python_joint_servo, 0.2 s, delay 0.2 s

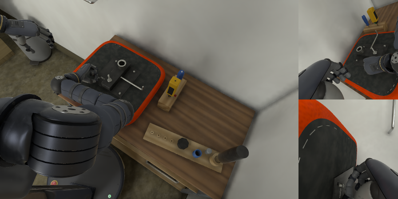R joints 30 8 -82 82 -27 -93 43, 477 -56 89, 27 -70 -66, 94 33 4, 0, tips 17 41 106, 19 52 108, 6 43 69, -10 40 61, -21 40 55. L joints 21 39 -23 125 60 -77 -11, 441 132 300, 6 -9 -99, -54 84 -10, 61, tips 15 -9 125, 21 -85 126, 4 -85 125, -12 -86 122, -27 -88 109. Torso joints 839. Base. Camera 22 -361 902, 43 3 -90, 19 -98 6
right.servo_j([0.525, 0.145, -1.427, 1.430, -0.471, -1.619, 0.750])
right.gripper.move(0.000)
right.move_thumb(0.017, 0.041, 0.106)
right.move_index(0.019, 0.052, 0.108)
right.move_middle(0.006, 0.043, 0.069)
right.move_ring(-0.010, 0.040, 0.061)
right.move_little(-0.021, 0.040, 0.055)
left.servo_j([0.359, 0.684, -0.406, 2.185, 1.049, -1.348, -0.194])
left.gripper.move(0.061)
left.move_thumb(0.015, -0.009, 0.125)
left.move_index(0.021, -0.085, 0.126)
left.move_middle(0.004, -0.085, 0.125)
left.move_ring(-0.012, -0.086, 0.122)
left.move_little(-0.027, -0.088, 0.109)
torso.move(0.839)
base.move(0.000, 0.000, 0.000)

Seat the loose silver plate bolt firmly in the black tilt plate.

right.servo_j([0.486, 0.132, -1.328, 1.426, -0.479, -1.658, 0.897])
right.move_thumb(0.018, 0.043, 0.105)
right.move_index(0.020, 0.050, 0.106)
right.move_middle(0.006, 0.044, 0.067)
right.move_ring(-0.010, 0.041, 0.059)
left.move_index(0.021, -0.086, 0.126)
